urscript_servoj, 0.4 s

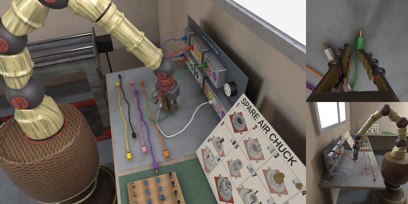R joints 19 11 37 94 23 35 -64, 573 -122 788, 16 18 -97, 46 -89 -9, 25. Torso joints 89. Base. Camera 255 -801 1506, 24 71 -66, 91 -40 -9
servoj([0.3330, 0.1896, 0.6448, 1.6409, 0.4015, 0.6072, -1.1243])
rq_move(206)
set_torso([0.089])
set_base([0.000, 0.000, 0.0000])

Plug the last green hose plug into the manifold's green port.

servoj([0.3373, 0.1779, 0.6377, 1.6465, 0.3938, 0.6199, -1.1194])
rq_move(207)
set_base([0.000, 0.000, 0.0002])
